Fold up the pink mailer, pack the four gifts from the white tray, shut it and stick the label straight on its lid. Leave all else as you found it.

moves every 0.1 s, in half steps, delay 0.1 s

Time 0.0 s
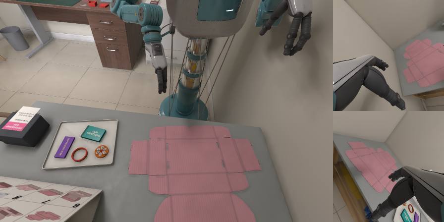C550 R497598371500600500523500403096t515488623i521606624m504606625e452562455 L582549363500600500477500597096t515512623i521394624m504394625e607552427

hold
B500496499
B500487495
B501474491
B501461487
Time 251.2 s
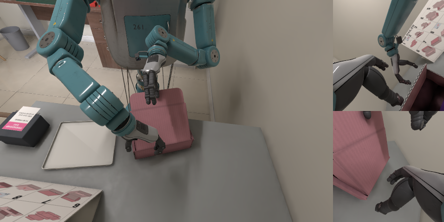C550 R488617307485598488598516510073t515503624i521591625m504591626e426564360 L494590340515579440516558580096t516506624i521394624m504393625e552597414

R554542519
R528528511500500500500
R510512504
hold
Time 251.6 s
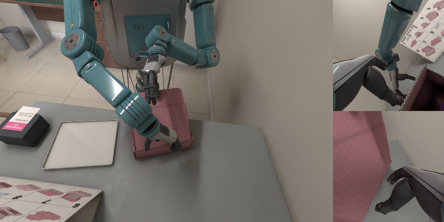C550 R500625312482598490598519510073t515503624i521591625m504591626e438565363 L494590340515579441516557580096t516505624i521394624m504393625e552597414

hold
Lt501501499
hold
hold
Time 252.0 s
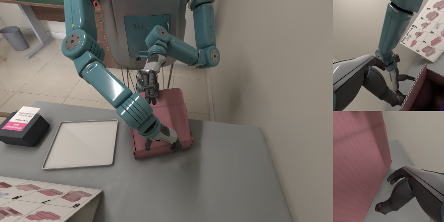C550 R500625312482598490598519510073t515503624i521591625m504591626e438565363 L494590340515579441516557580096t516506623i521394624m504393625e552597414

hold
hold
hold
hold
hold
hold
hold
hold
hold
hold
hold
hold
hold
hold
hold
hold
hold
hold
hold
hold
Lt501501500
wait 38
Lt502501500
hold
hold
hold
hold
hold
hold
hold
R499502501
R497510506 L504500496506494506500
R497518511501498499500 L508500491509488511500
R497520509 L511500491510484513500
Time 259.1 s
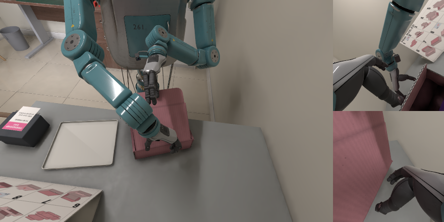C550 R500626312482598490598519510073t515503624i521591625m504591626e438566363 L494590340515580442514557581096t517506623i521394624m504393625e551597414

R500518506 L513502493513484513500
L510514498519488513500
R501504501 L506528506523490511500e487502499
L502538510527492510500e489502500
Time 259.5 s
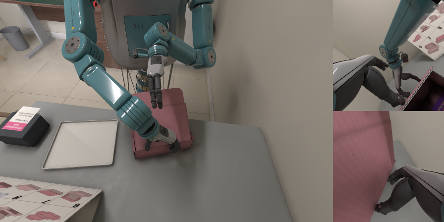C550 R500629314483598490598518511073t515503624i521591625m504591626e437568364 L496591339513587452500549587096t518506623i521394624m504393625e547597414

R500504500 L499544510528496508500t499501500
Rt501501501 L496550516523502505500
R499506499500500500500 L493556521516506501500
L492558526506510497500
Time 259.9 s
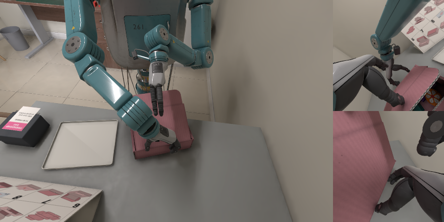C550 R500629314483598490598518511074t514502624i521591625m504591626e437568364 L496601342508595469495532595096t517505624i521394624m504393625e545598415

R497508500t501502500 L490556527497512494500
Rt501503500 L490552524490512493500
Rt502503500 L492550520487512493500
Rt502502500i500499500 L492550517486512492500
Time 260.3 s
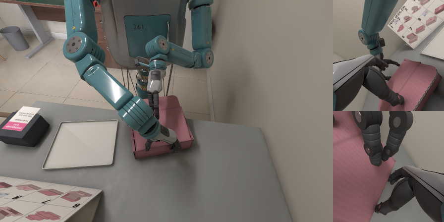C550 R500629314482598490598519511075t514501624i521591625m504591626e438567364 L494612348509594468503532595096t517505624i521394624m504393625e548603422

Rt501505500i500496500m500498499 L492546514487512493500e524510527
Rt501508500i500495500m500497499 L494530509493508496500
Rt501507501i500497500m500498500
Ri500500501
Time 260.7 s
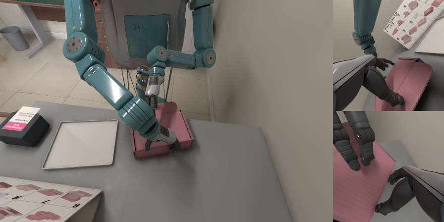C550 R500629314482598490598519511072t514502624i521588625m504589625e438567364 L492621350511591460512539591096t517505624i521394624m504393625e552605427

Rt501504500i500502500m500501500 Lt500502499
hold
Rt501503500
Rt501503501i500501500
Rt501502501i500501500
Rm500501500
Ri500501500
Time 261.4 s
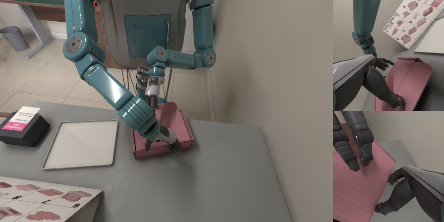C550 R500629314482598490598519511073t514501624i521589626m504589625e438567364 L492621350511591460512539591096t517506623i521394624m504393625e552605427

hold
Rt501504500i500499500
Rt501505500m500499500
Rt501506500
Rt501505500
Rt501504500
Ri500501500m500501500
Rt501503501
hold
Rt501502501
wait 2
Rt501504500
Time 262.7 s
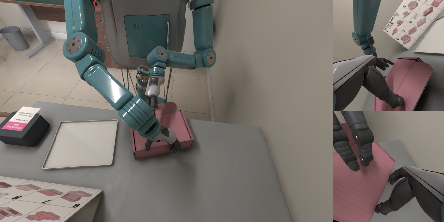C550 R500629314482598490598519511073t514502624i521589626m504590625e438567364 L492621350511591460512539591096t517507623i521394624m504393625e552605427

Rt501505500i500499500m500499500
Rt501506500 Lt499500500
Rt501505500
Rt501504500 L500504500497500500500
Rt501503500i500501500m500501500 L500510500496500499500
L499516501494500497500
Rt501502501 L497518500493500499500
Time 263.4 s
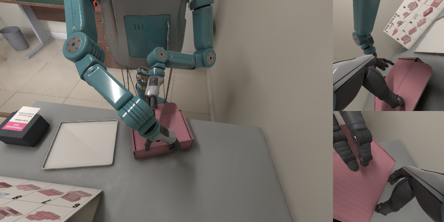C550 R500629314482598490598519511073t514502624i521589626m504590625e438567364 L492622350511590458512541590096t516507623i521394624m504393625e552606428

L499520499493500499500t501500500
hold
hold
Rt501503500 Lt503501500
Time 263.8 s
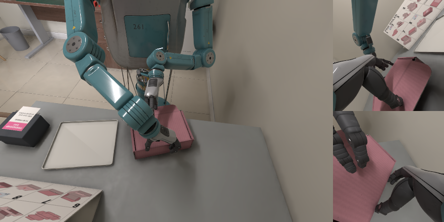C550 R500629314482598490598519511073t514501624i521589626m504590625e438567364 L492623351512589455513543589096t514506623i521394624m504393625e552606429

Rt501504500i500499500m500499500 Lt504501500
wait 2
Rt501503500i500501500 Lt505501501
Rm500501500
hold
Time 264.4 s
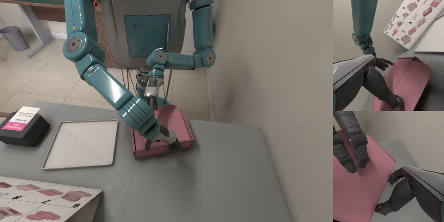C550 R500629314482598490598519511073t514502624i521589626m504590625e438568364 L492623350512589455513543589096t514506623i521394624m504393625e552606429

Lt506501500
Rt501502501
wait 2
Lt505501500
Rt501504500i500499500
Rt501505500m500499500
Rt501506500i500498500 Lt504501500
Rt501505500i500499500
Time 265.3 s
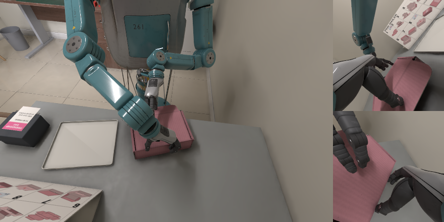C550 R500629314482598490598519511072t514502624i521589625m504590625e438568364 L492623350512589455513543589096t515506623i521394624m504393625e552606429

Rt501504500
Ri500501500
Rt501503501m500501501
Rm500501500
Rt501502501
Ri500501500
hold
Rt501503500
Rt501505500i500499500m500499500
Rt501506500i500498500
hold
Rt501504500i500499500
Ri500501500
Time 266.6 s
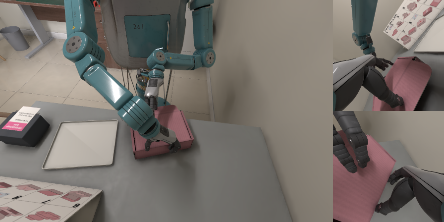C550 R500629314482598490598519511072t514502624i521589626m504590625e438568364 L492623350512589455513543589096t515506623i521394624m504393625e552606429

Rt501503500
Rm500501500
Rt501502501i500501500
hold
hold
hold
Rt501503500
Rt501504500i500499500m500499500
Rt501505500
hold
Rt501504500
Rt501503500i500501500
Rm500501500
Rt501502501
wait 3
Rt501503500
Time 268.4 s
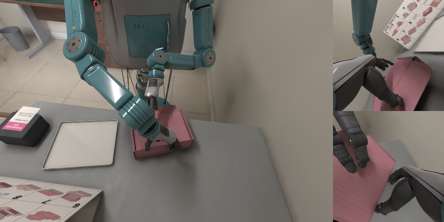C550 R500629314482598490598519511073t514502624i521589626m504590625e438568364 L492623350512589455513543589096t515506623i521394624m504393625e552606429

Rt501505500i500499500m500499500
Rt501506500
Rt501505500
Rt501504500 L499512501
Rt501503500 L499516507494500500500
Ri500501500 L500522511492500500500
Rt501502501m500501500 L500526511490500499500
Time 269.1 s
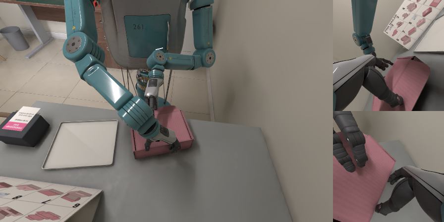C550 R500629314482598490598519511072t514502624i521589626m504590625e438568364 L492624351512588454513545588096t515505623i521394624m504393625e553606430

L501526507490500499500
L501526504490500499500
L500526503491500497500
Rt501503500 L501524501491500497500
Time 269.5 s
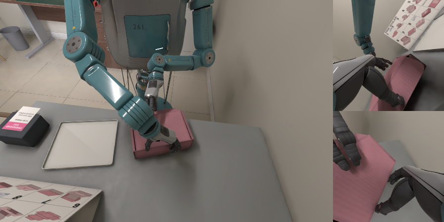C550 R500629314482598490598519511073t514501624i521590626m504590625e438568364 L491628353513585449514550586096t517506623i521394624m504393625e553608433

Rt501504500i500499500m500499500 L500522500493500499500
L501522499493498499500
L500520500
L500512500497500500500
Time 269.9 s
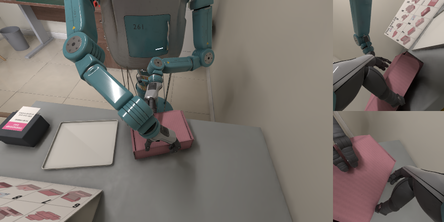C550 R500629314482598490598519511073t514502624i521589626m504590625e438568364 L491631353514583445514553584096t518506623i521394624m504393625e553609435

Rt501503500i500501500
Rm500501500 L501502499t498503501
Lt497504500
Rt501502501 Lt497503500
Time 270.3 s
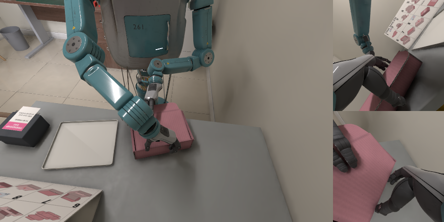C550 R500629314482598490598519511073t514502624i521590626m504590625e438568364 L491632353514582445514554583096t518510623i521394624m504393625e553609436

Lt497502500
Li500501501
L501500499503500500500e504496493
Rt501504500i500499500m500499500 L500494503516500504500i500502501e503494486
Rt501506500i500498500 L499486507531500508500
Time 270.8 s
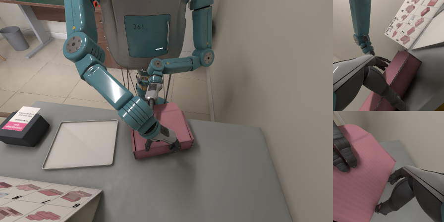C550 R500629314482598490598519511074t514501624i521590626m504590625e438567364 L492632354514582445514553583096t515515622i521393623m504393625e553609436

L497484506538500510500t499496502i500504502
L499484501541500509500i500505502
Rt501504500i501500500 L500484497541500509500t500497501i500505502m501501500
L501484493541500509500i500505501
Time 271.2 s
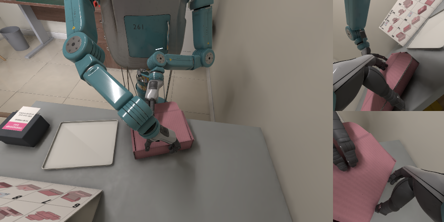C550 R500629314482598490598519511072t514502624i520588625m504590625e438568364 L491629355509594466511533594096t514512623i521393624m504393625e552607431

Rt501503500i500501500 L501484490540500508500t501500500i500504501
Rt501503501i500501500m500501500 L503484486540500508500t501502500e485476455
L505488477533500507500e488474455
Rt501502501 L508492466523500505500i500499500
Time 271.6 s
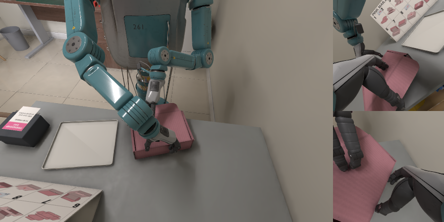C550 R500629314482598490598519511073t514502624i521589625m504590625e438567364 L491626355502600494510506599096t515511623i521397625m504393625e548604423

Ri500501500 L507494467501500501500i500497499m499500500
L505496474479500496500
Rt501504500 L504498487466500492500
Rt501506500i500499500m500499500 L503498494466500492500
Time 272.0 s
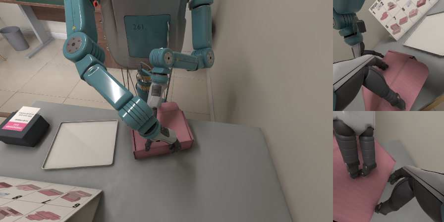C550 R500629314482598490598519511074t514501624i521589626m504590625e438567364 L493624349501600497510503599096t515512623i521395624m504394625e548601419

Ri500498500 L500498497477500495500
hold
Rt501504500i501500500 Lt499497501
hold
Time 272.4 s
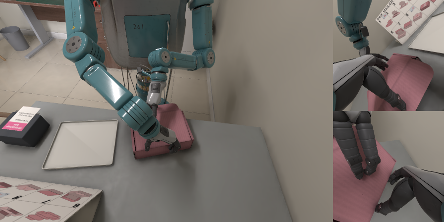C550 R500629314482598490598519511072t514502624i521588625m504590625e438567364 L493624347505598480510519598096t516514622i521394624m504394625e550603422

Rt501503500i500501500 Li501494498m500491499
Rm500501500 Li502488495m501486496
Rt501502501i500501500 Lm501486496
Lm500486495
Li501494497m500490496
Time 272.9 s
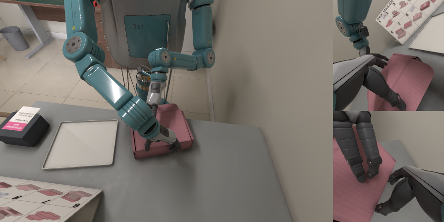C550 R500629314482598490598519511073t514502624i521589625m504590625e438567364 L493624347505598481510519598096t515514623i522385620m504381622e550603422

Lm500492497
Rt501503500 Li501495497m500494498
Rt501504500m500499500 Li501494496m500495499
Ri500499500 Li501493496m500495499
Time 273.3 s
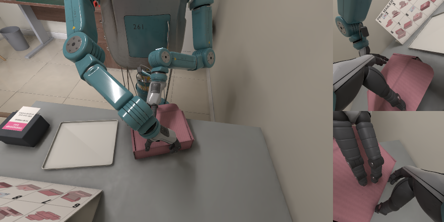C550 R500629314482598490598519511073t514501624i521589626m504590625e438567364 L493624347505598481510519598096t515513623i523379617m504369618e550603422

Li501493495m500496499
Ri501500500 Li500495496m500498499
Rt501503500i500501500 Li500496497
Rm500501500 Li500496497m500500499
L500502500
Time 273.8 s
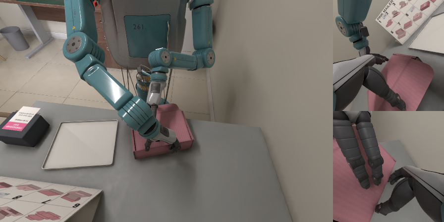C550 R500629314482598490598519511073t514501624i521589625m504590625e438567364 L493624347505598481510519598096t515513623i524372612m504364616e550603422

Rt501502501 L499510501496502499500i500499500
L496518504491502497500
L497522506490500499500
L497522506490500499500
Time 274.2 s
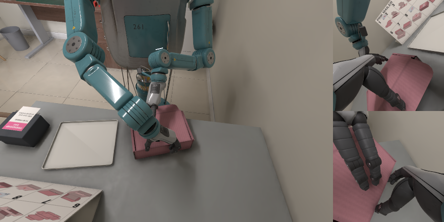C550 R500629314482598490598519511074t514501624i521590625m504590625e438567364 L493625348506597478511521597096t515513623i524370610m504364616e550604423

Rt501504500i500499500m500499500 L497522506491500497500
Rt501506500 L496522504491500497500
Ri500498500 L499524504493500499500
Ri500499500 L500524503493500499500
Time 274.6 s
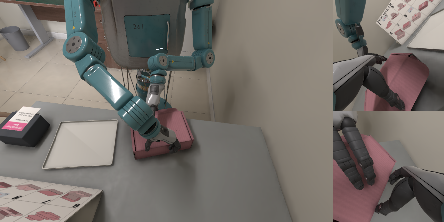C550 R500629314482598490598519511073t514501624i521589625m504590625e438567364 L492629349508596472512527595096t513512623i524370610m504364616e550605427

Rt501504500 L501522501493500499500
Ri501501500 L501522501493500499500
Rt501503500 L501520501493500499500
Rt501503501m500501500 L500520500493500499500
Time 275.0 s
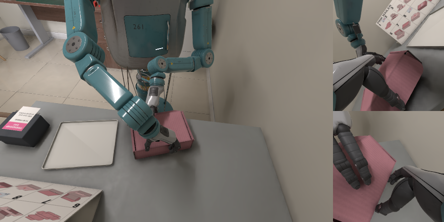C550 R500629314482598490598519511072t514502624i521589625m504590625e438567364 L492632349509594468512531594096t514512623i524370610m504364616e551607429

hold
Rt501502501
Ri500501500
hold
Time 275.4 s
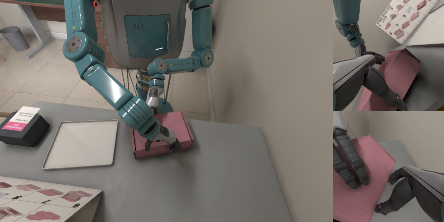C550 R500629314482598490598519511073t514501624i521589625m504590625e438567364 L492635350509593465512534593096t515514622i524370610m504364616e551607431

Rt501503500 L503504497
Rt501505500i500499500m500499500 L501508499497500500500
L501510499496500499500
L503500494500500500500
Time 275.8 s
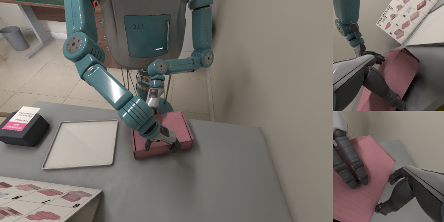C550 R500629314482598490598519511073t514502624i521589625m504590625e438567364 L492636350509593464512534593096t515514622i524370610m504364616e551607431

Rt501504500 L506488491507498504500
Rt501503500 L507480487510496504500
Ri501500500 L506478486510496504500e500488475
Ri501501500m500501500 L507476482510494504500
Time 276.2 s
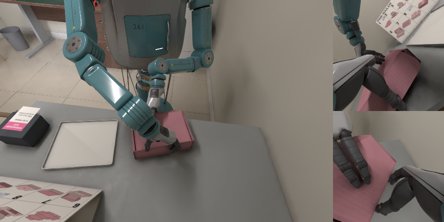C550 R500629314482598490598519511073t514502624i520589625m504590625e438567364 L493634349508595469510530595096t516517621i524370610m504364616e551607430

Rt502502501 L510476482510494504500
L510478479510492504500
L510480479510492504500
L510482479510492504500
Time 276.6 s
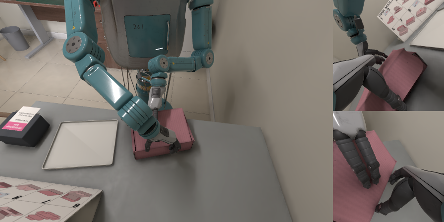C550 R500629313482598490598519511073t514502624i520589625m504590625e438568364 L494630346506597477504523597096t516518621i524370610m504364616e550605425

L508482477507492504500
L510484476507492504500
L510486476507494504500
L508488477506494503500
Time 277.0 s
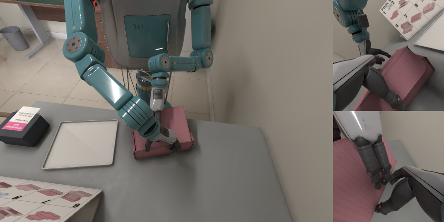C550 R500629313482598490598519511073t514502624i520590625m504590625e438567364 L496626343504599483498517599096t516518621i524370610m504364616e547603421

L510492479504494501500
L510496479501496501500
L507496479500496500500
hold
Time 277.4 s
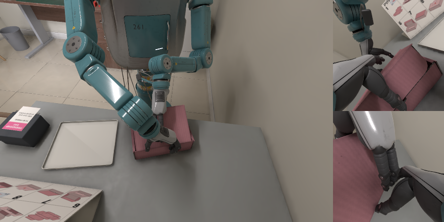C550 R500629313482598490598519511073t514502624i520590625m504590625e438567364 L497625339503599486494514599096t516517621i524370610m504364616e546601418

hold
Rt502502500
Ri501500500
Lt500496502i498513509m500525509
L503498494493500499500t500495502i497524514m500527510
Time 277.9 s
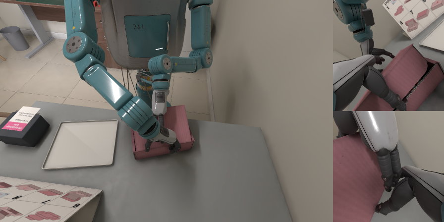C550 R500629313482598490598519511073t513502624i520590625m504590625e438567364 L497625338504599486494514599096t516516622i524370610m504365616e546601418

L503496494487500499500t500494502i497522512
L501494496486502497500t499493502m500510502
Ri501501500 L500492497484502496500
L501492496484500496500t498493503
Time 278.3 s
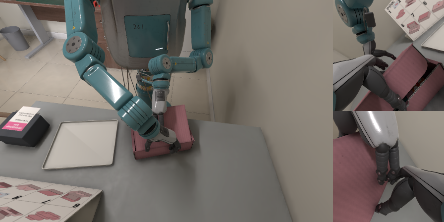C550 R500629313482598490598519511073t514502624i520589625m504590625e438568364 L498624338505597478495522597096t516515622i521393624m504392625e547602419

L501492496484500496500t498493502
L501492496484502496500
L500494497484502496500t499493502
L500496497
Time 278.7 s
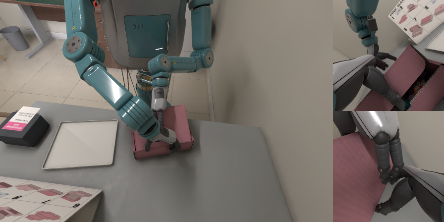C550 R500629313482598490598519511073t514502624i520590625m504590625e438567364 L498622337508594467496533594096t515512623i521394624m504393625e548603421

hold
hold
hold
L500498503
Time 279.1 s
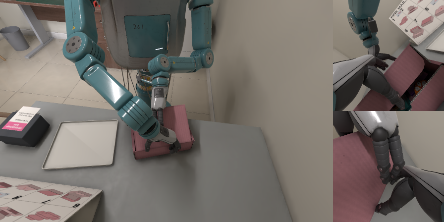C550 R500629313482598490598519511073t514502624i520590625m504590625e438567364 L498622337509593465497535593096t515510623i521394624m504393625e548603422

L500498508t499497500
L499498507t498498500
Lt499499500
hold
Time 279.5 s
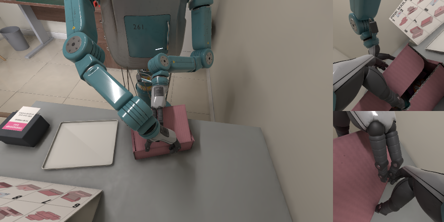C550 R500629313482598490598519511073t514502624i520590625m504590625e438567364 L497622338509593465497535593096t515510623i521394624m504393625e548604423

hold
Lt499498501
hold
Li501502501m500511501
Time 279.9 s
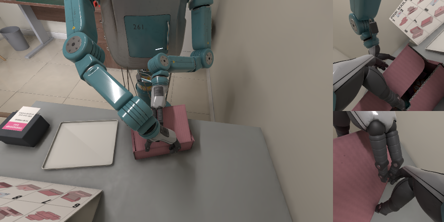C550 R500629313482598490598519511073t514502624i520590625m504590625e438567364 L497622338509593465496535593096t515512623i521394624m504393625e548604423

Li501513503m499515501
Li502514504m499515501
Li502515503m499510502
Li501515502m499509502
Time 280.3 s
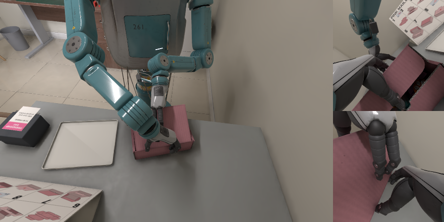C550 R500629313482598490598519511073t514502624i520590625m504590625e438567364 L497622338509593465496535593090t515512623i523406627m504408627e548604423

Li500515501m500509501
Li499515500m500511500
Li499515500m500511500
L501504501500500500500i499515500m500510500
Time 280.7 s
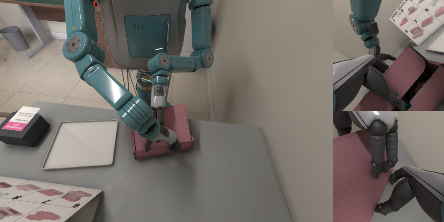C550 R500629314482598490598519511073t514502624i520590625m504590625e438567364 L498621338509593465496536593081t515513623i523416629m503419628e548604423

L501504501t499496501i499515499m500511499
Li499515499m501512498
Li499514498m501512497
hold
